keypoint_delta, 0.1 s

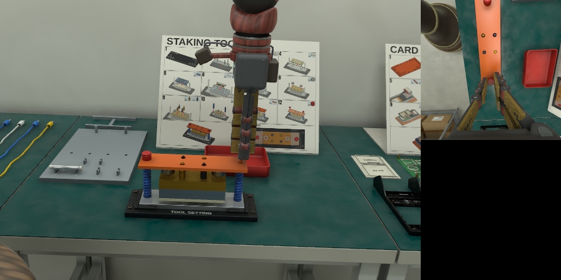R 74 309 708, 0 100 1, 1 -1 100, 16. Camera 1246, 2 39 92, 100 -4 0

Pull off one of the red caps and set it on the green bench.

R502500500501500507501500493
